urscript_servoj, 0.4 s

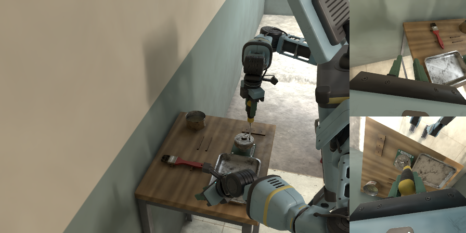R joints 108 26 -85 118 -83 94 -125, 355 -66 232, 0 0 -100, -60 80 0, 29. L joints 41 92 -41 127 -110 35 21, 438 367 179, 64 -30 -71, -42 -91 1, 31. Torso joints 496. Base. Camera 209 1133 1053, 30 -76 -57, -94 -33 -7
servoj([1.8867, 0.4608, -1.4906, 2.0509, -1.4462, 1.6393, -2.1819]) # right
rq_move(188) # right
servoj([0.7081, 1.6144, -0.7070, 2.2250, -1.9270, 0.6095, 0.3611]) # left
rq_move(183) # left
set_torso([0.496])
set_base([0.000, 0.000, 0.0000])

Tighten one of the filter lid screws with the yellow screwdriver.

servoj([1.9051, 0.4783, -1.5229, 2.0602, -1.4391, 1.6069, -1.4507]) # right
rq_move(253) # right
servoj([0.7073, 1.6118, -0.7079, 2.2231, -1.9279, 0.6106, 0.3601]) # left
set_base([0.000, 0.000, -0.0001])
